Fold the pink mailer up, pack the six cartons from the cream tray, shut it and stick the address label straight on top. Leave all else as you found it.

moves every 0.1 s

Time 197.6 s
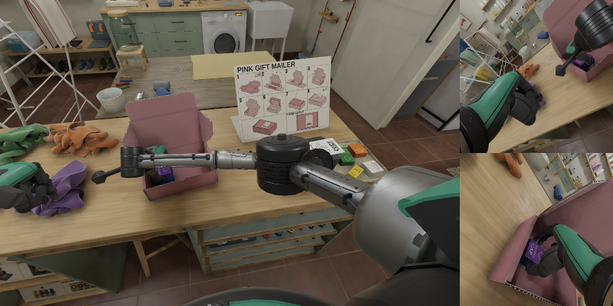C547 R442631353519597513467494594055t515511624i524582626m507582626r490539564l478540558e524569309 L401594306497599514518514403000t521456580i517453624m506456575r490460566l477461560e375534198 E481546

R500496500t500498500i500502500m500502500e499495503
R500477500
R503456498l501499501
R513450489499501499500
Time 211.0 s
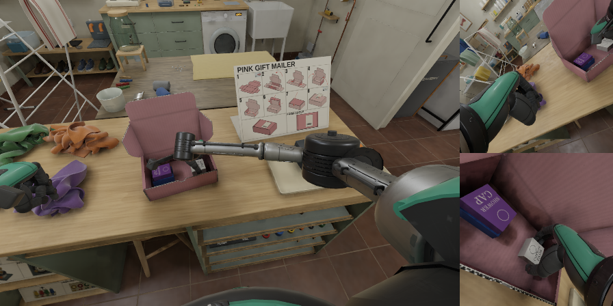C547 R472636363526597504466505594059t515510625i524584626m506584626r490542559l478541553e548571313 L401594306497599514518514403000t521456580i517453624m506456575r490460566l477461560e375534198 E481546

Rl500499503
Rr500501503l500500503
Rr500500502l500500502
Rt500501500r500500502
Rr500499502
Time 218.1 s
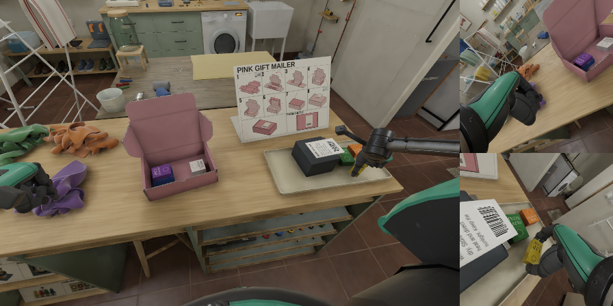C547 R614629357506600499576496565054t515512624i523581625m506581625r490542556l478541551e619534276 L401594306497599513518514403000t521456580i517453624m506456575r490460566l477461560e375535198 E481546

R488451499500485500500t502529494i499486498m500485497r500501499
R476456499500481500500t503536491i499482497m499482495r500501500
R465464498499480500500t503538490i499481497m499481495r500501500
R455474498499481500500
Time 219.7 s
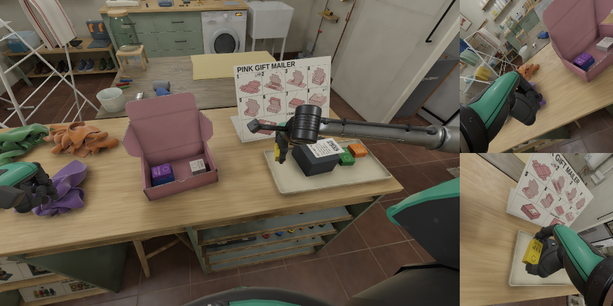C547 R537607354505600503512496599053t515512624i524581625m507581625r490543556l478542551e611545291 L401594306497599513518514403000t521456580i517453624m506456575r490460566l477461560e375535198 E481546

R444501498500490500500t503535492
R444501497500490500500t503534492
R444502497500489500500t502532493i498485498m499484496
R444501497500488501500t502529494i498486498m499485497
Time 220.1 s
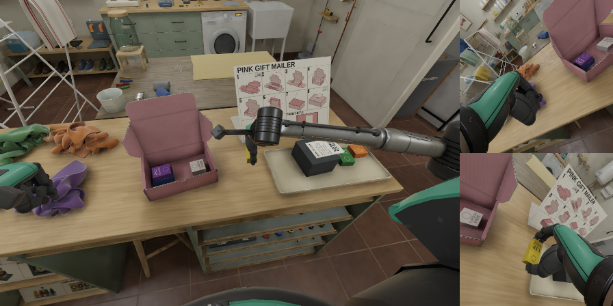C547 R515608353505600504498497600053t515513624i524581626m507581625r490543556l478542551e598555302 L401594306497599514518514403000t521456580i517453624m506456575r490460566l477461560e375535198 E481546

R444501497500487501500t502527495i498487498m499486497e463514522
R445501495501487501500t502526495i499488498m499487497e464511520
R447502493501487500500t502525495
R447505493500488500500
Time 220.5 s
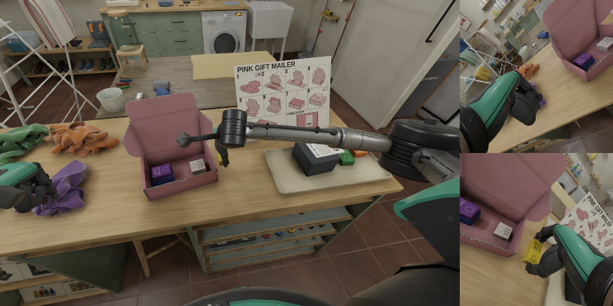C547 R493608351505600505480496598054t515512624i524581625m506581625r490543556l478542551e583560310 L401594306497599513518514403000t521456580i517453624m506456575r490460566l477461560e375534198 E481546

R448508498500488500500t502526495m500487497
R453514511500488501500t502528495i499486499m500486497
R462517523501489501500t502530494i499486498
R478513521501493501500m500485496
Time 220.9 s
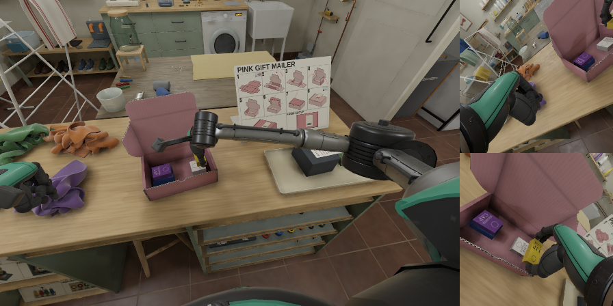C547 R475614356504600505465497594054t515512624i524581625m506581625r490543556l478542551e568565314 L401594306497599514518514403000t521456580i517453624m506456575r490460566l477461560e375534198 E481546

R492505510
hold
hold
hold
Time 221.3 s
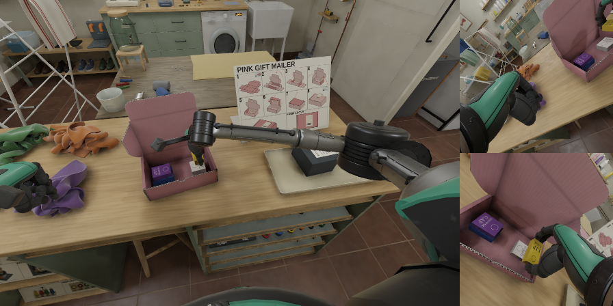C547 R474614357503600506464496593053t515512624i524581625m507581625r490543556l478542551e566565315 L401594306497599514518514403000t521456580i517453624m506456575r490460566l477461560e375534198 E481546

R495511510500501500500e492499502
R491522519
R491532517500502500500
R496535508
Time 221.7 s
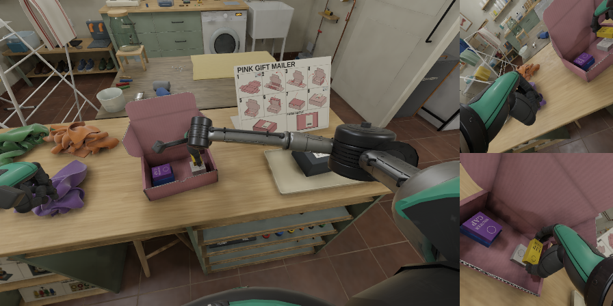C547 R472624363504600505466496594053t515512624i524581625m507581625r490543556l478542551e562566315 L401594306497599513518514403000t521456580i517453624m506456575r490460566l477461560e375534198 E481546

R499529501t502529494m499486497
R501519500
hold
R500503500
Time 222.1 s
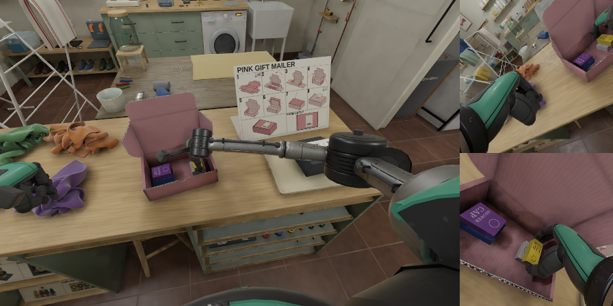C547 R472631363504600506466496594053t515512624i524581625m506581625r490543556l478542551e560570313 L401594306497599514518514403000t521456580i517453624m506456575r490460566l477461560e375534198 E481546

R500500500
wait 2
Rt500515499i500493500m500493499
Rt501500500i500499500m500499500
Rt500499500i500501500m500501500
Rt500499500i500502500m500502500
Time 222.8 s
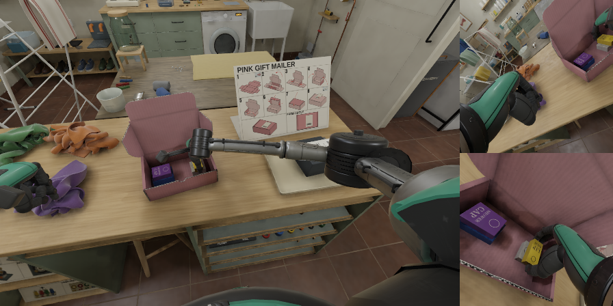C547 R472631363504600506466496594057t515509624i524582625m506582626r490543556l478542551e560570313 L401594306497599514518514403000t521456580i517453624m506456575r490460566l477461560e375534198 E481546

Rt500499500i500502500m500502500
Rt500499500i500503500m500503500
Rt500493500i500507500m500507500r500499502l500499503
Rt500495500i500506500r500498506
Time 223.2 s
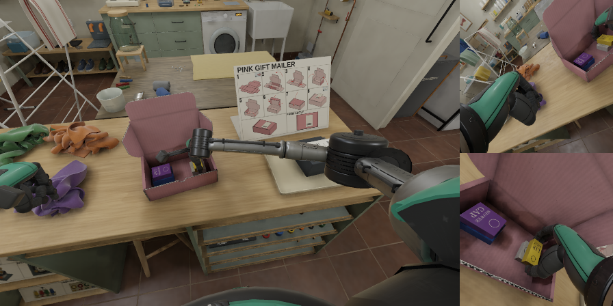C547 R472631363504600506466496594064t515507624i524586625m506586626r490542556l478542551e560570313 L401594306497599514518514403000t521456580i517453624m506456575r490460566l477461560e375534198 E481546

Ri500503500m500504500r500499505l501498506
Rl500499503
Rr500500502l500500503
Rr500500502l500500502
Rt500501500r500500502
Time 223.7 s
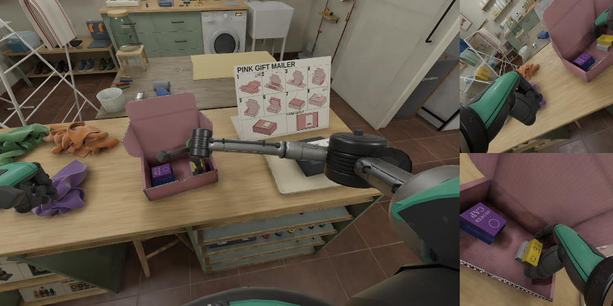C547 R472631363504600506466496594071t515504624i524589625m506590626r490541563l478540558e560570313 L401594306497599514518514403000t521456580i517453624m506456575r490460566l477461560e375534198 E481546

Rr500500502
Rr500500502l501500501
R500496500t500497500i500503500m500503500
R500478499t500491500i500509500m500508500r500499501
R501459497500501500500t500492500i500508500r500499501l500499501
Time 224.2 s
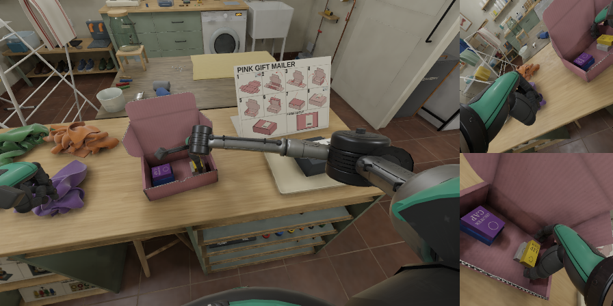C547 R472625363503600506466496594081t515499625i524595626m506595626r490541565l479540559e561569313 L401594306497599514518514403000t521456580i517453624m506456575r490460566l477461560e375534198 E481546

R507451488500502500500e513482507
R516456478
R529468472500503499500
R541479474
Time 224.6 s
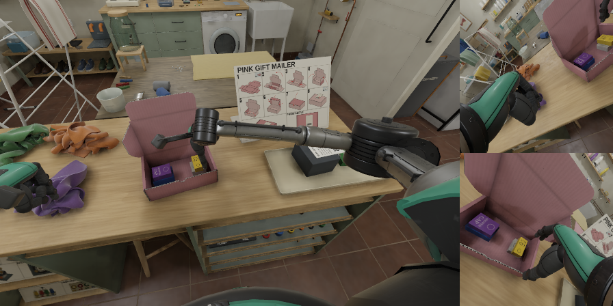C547 R479610354504600506469495595087t515496624i524597626m506597626r490540566l478539560e569563315 L401594306498599514518514403000t521456580i517453624m506456575r490460566l477461560e375534198 E481546

R550490483499503499500
R555495495
R556499505499502500500e548483481
R556500511500502500500e546480479
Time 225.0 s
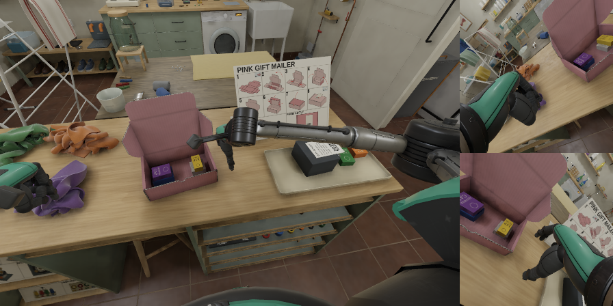C547 R501608353504600506472495596087t515496624i524597626m506597626r490540566l478539560e588559308 L401594306498599514518514403000t521456580i517453624m506456575r490460566l477461560e375534198 E481546

R555499513e541479477
R554498513500501499500e540479474
R555498513500502499500e536477473
R555499512
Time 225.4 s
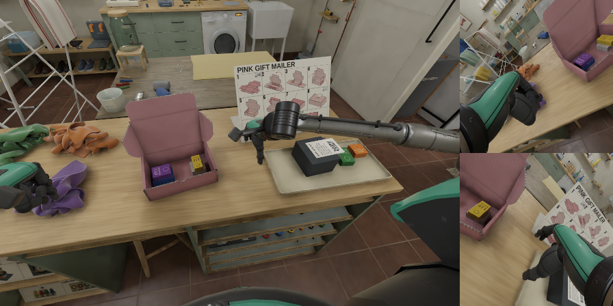C547 R522607358505600506474495596087t515496624i524597626m506597626r490540566l478539560e603550299 L401594306497599514518514403000t521456580i517453624m506456575r490460566l477461560e375534198 E481546

R555499512500502500500
R555498513
R555498513500502500500
R555498513500502500500
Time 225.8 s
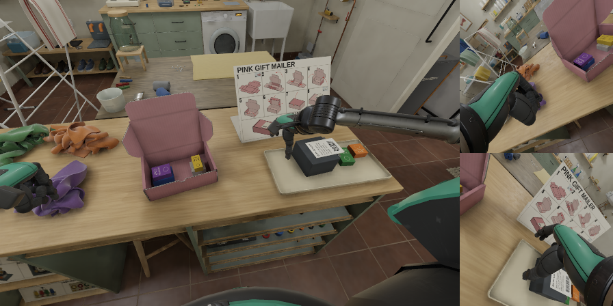C547 R544607363505600506476495597087t515496624i524597626m506597626r490540566l478539560e614541287 L401594306497599514518514403000t521456580i517453624m506456575r490460566l477461560e375534198 E481546

R555499512500502500500
R555499512500502500500
R555500513500503500500
R554500513500503500500
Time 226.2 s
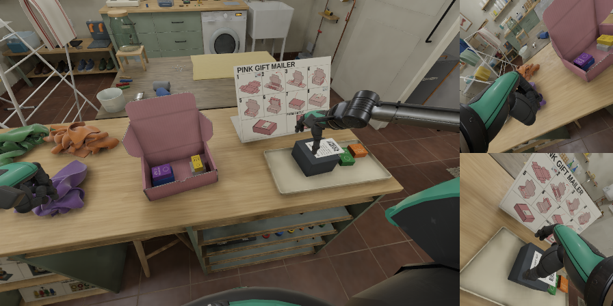C547 R566607368505600506479495598087t515496624i524597626m506597626r490540566l478539560e619533278 L401594306497599514518514403000t521456580i517453624m506456575r490460566l477461560e375534198 E481546

R555501513501503500500
R555501512501503500500
R555502512501503499500
R554504512500504499500
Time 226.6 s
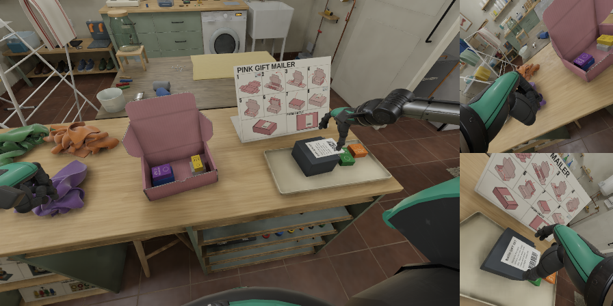C547 R588607373505600507483494598087t515496624i524597626m506597626r490540566l478539560e620529273 L401594306497599514518514403000t521456580i517453624m506456575r490460566l477461560e375534198 E481546

R554508513500505500500
R552513512501505500500
R544525510501506499500
R533533507501507499500
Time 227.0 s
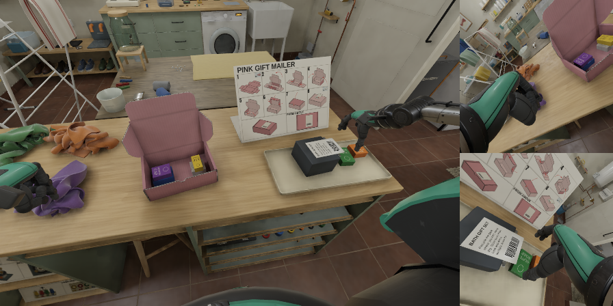C547 R607615377506600507490494599087t515496624i524597626m506597626r490540566l478539560e620530274 L401594306497599514518514403000t521456580i517453624m506456575r490460566l477461560e375534198 E481546

R517526504501506500500
R506511502
R500501500
hold
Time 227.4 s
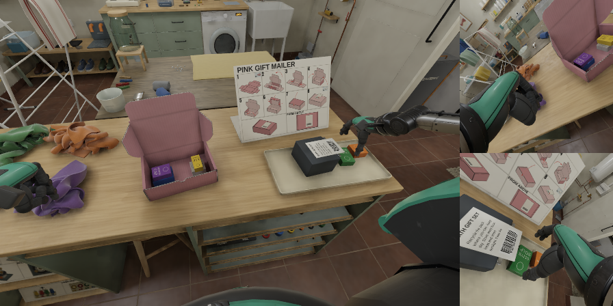C547 R610619378506600508494493600087t515496624i524597626m506597626r490540566l478539560e619533276 L401594306497599514518514403000t521456580i517453624m506456575r490460566l477461560e375534198 E481546

hold
hold
R502515499
R504529497
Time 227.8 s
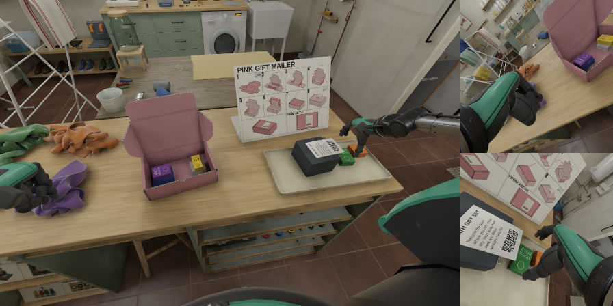C547 R611623377506600507494493600087t515496624i524597625m506597626r490540566l478539560e619533277 L401594306497599514518514403000t521456580i517453624m506456575r490460566l477461560e375534198 E481546

R504535496
R503529497
R501524499
R500520499
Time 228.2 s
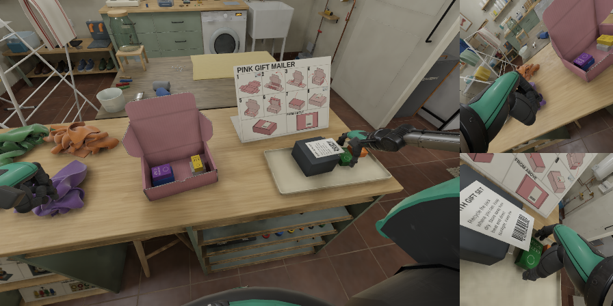C547 R612634376506600507494493600087t515496624i524597625m506597626r490540566l478539560e618539280 L401594306497599514518514403000t521456580i517453624m506456575r490460566l477461560e375534198 E481546

R500512500
hold
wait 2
Rt500505500i500495500m500495500
Rt500511500i500489500m500489500
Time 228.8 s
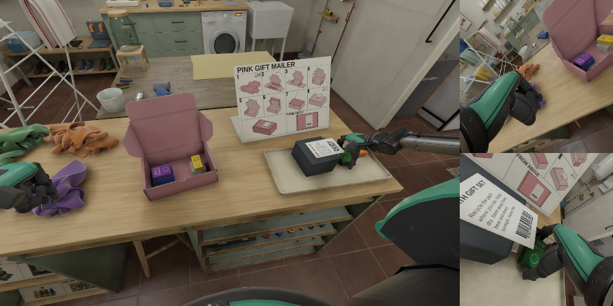C547 R612636376506600508494493600085t515497625i524596626m506597626r490540566l478539560e617540281 L401594306497599514518514403000t521456580i517453624m506456575r490460566l477461560e375534198 E481546

Rt500511500i500489500m500488500
Rt500503500i500499500m500499500
Rt501520500i499493500m500493499r500500498l500500498
Rt502536496i499485500m500486497r500500497l501500497
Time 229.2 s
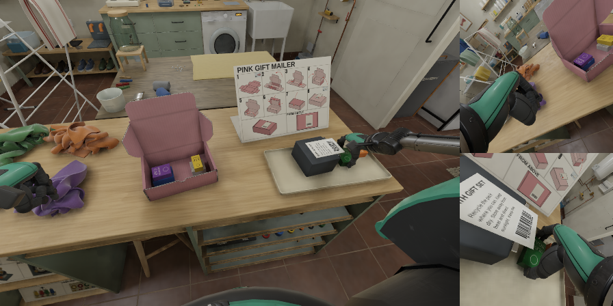C547 R612636376506600508494493600072t515504625i524590626m506590626r490540566l478539559e617540281 L401594306497599514518514403000t521456580i517453624m506456575r490460566l477461560e375534198 E481546

Rt503543493i498479499m500480496
Rr500500497l501501497
Rt503542491i498477498m499477496r500500497
Rl501501498
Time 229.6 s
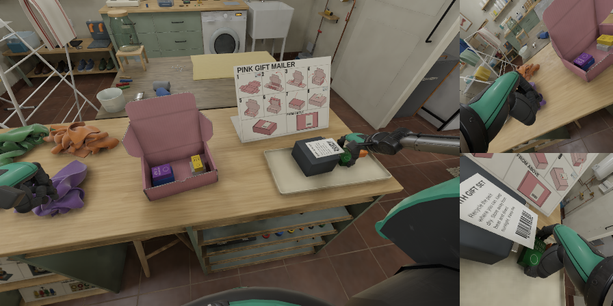C547 R612636376506600507494493600069t515506625i523590625m506590625r490540562l479540555e617540281 L401594306497599514518514403000t521456580i517453624m506456575r490460566l477461560e375534198 E481546

Rr500500497l500500498
hold
Rt502542492m500479496r500501497l500500498
R500497500t501537494i499481499m500481497l500501498
R500482500t501532496i500483500m500484498
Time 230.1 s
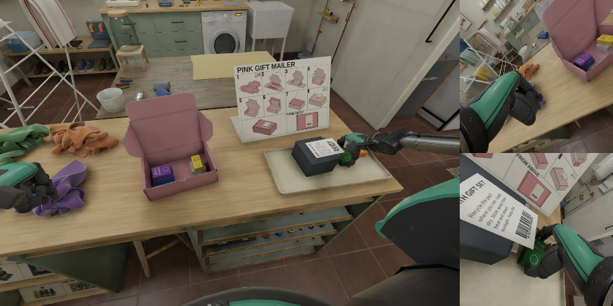C547 R612636376506600507494493600069t515505625i523589625m506589625r490541558l479540552e617540281 L401594306497599514518514403000t521456580i517453624m506456575r490460566l477461560e375534198 E481546

R500464500t501529497i500485500m500485498r500501499l500501499
R499450500500499500500t500527497i500486499m500486498l500501499
R494446498500497500500t501531496i499484499m500484497r499501499
R480451495500495500500t502538494i499481499m500481497r499501499e507482482
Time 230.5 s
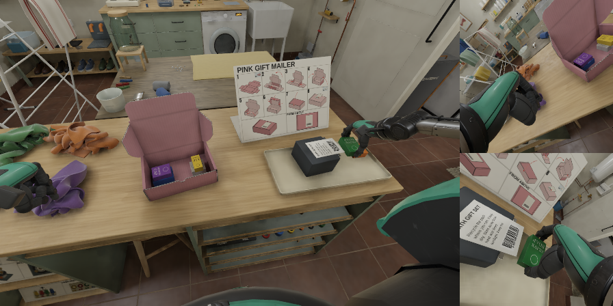C547 R611620376506599508493493599069t515505624i524589625m506589625r490542557l478542551e620532275 L401594306497599514518514403000t521456580i517453624m506456575r490460566l477461560e375534198 E481546

R465461492500494500500t503540493i498480499m499480497
R452475490500495500500r500501499
R448486489499496500500t503539494m499481497
R444492489499496500500
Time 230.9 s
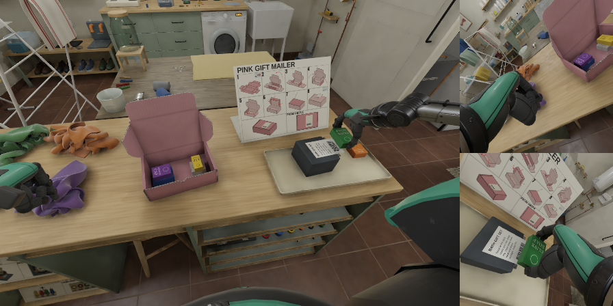C547 R595608373506599508486492599069t515505624i523589625m506589625r490543556l478542551e621528271 L401594306497599514518514403000t521456580i517453624m506456575r490460566l477461560e375535198 E481546

R443495488500496501500t502538494i499481499
R443497487500497501500
R443498487500497500500
R444499488500497500500
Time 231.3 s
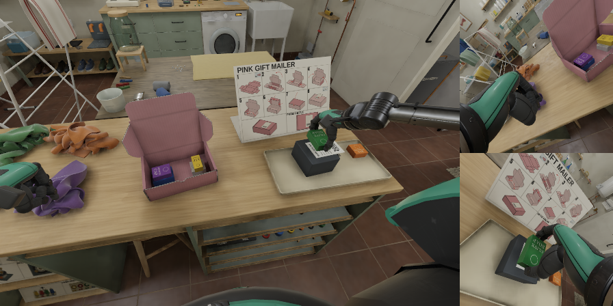C547 R572607368506599509482492598069t515505625i524589625m506589625r490543556l478542551e620531274 L401594306497599514518514403000t521456580i517453624m506456575r490460566l477461560e375535198 E481546

R443500488500497500500
R444501488499497500500
R443501488499497500500
R444501488
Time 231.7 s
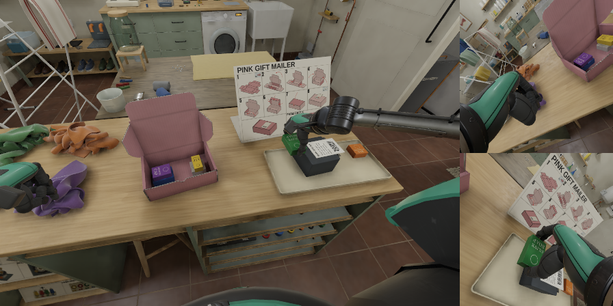C547 R550607363506600508478493597069t515505625i524589625m506589625r490543556l478542551e616538283 L401594306497599514518514403000t521456580i517453624m506456575r490460566l477461560e375535198 E481546

R444500487500498501500
R444500487500497500500e478522529
R444501488500497500500e474523530
R443501488500497500500e469523531
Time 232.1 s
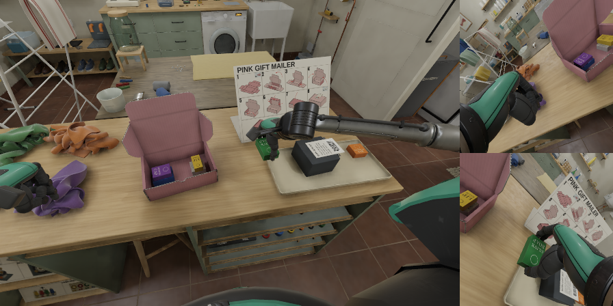C547 R527607359505600509475493597069t515505625i524589625m506589625r490543556l478542551e608547294 L401594306497599514518514403000t521456580i517453624m506456575r490460566l477461560e375535198 E481546

R444501487500497500500
R444501488501497500500
R444500488501497500500
R444501486500497500500
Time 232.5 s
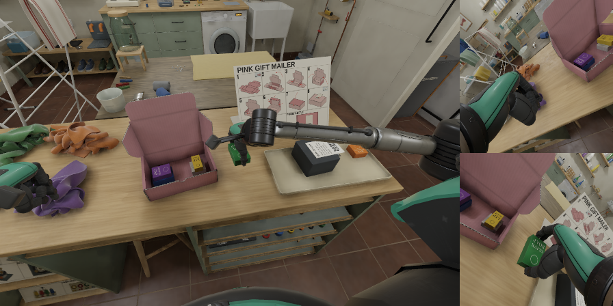C547 R505608354505599509471493596069t515505625i524589625m506589625r490543556l478542551e593557305 L401594306497599514518514403000t521456580i517453624m506456575r490460566l477461560e375535198 E481546

R445501484500497500500e455516522
R445502484e452514519
R445503486500498501500e450514515
R444505491e448513512
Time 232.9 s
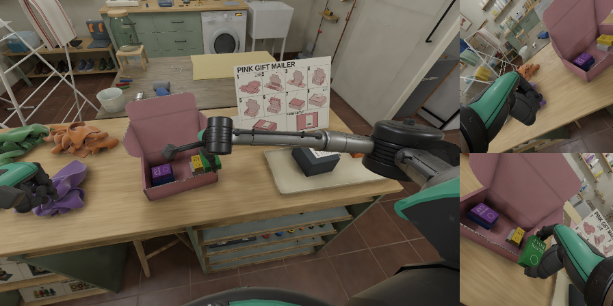C547 R483609348504599509468493595069t515505625i524589625m506589625r490543556l478542551e574563313 L401594306497599514518514403000t521456580i517453624m506456575r490460566l477461560e375534198 E481546

R445509498500498500500e447511509
R449512511501498500500e451507506
R458514521501498500500
R475510519
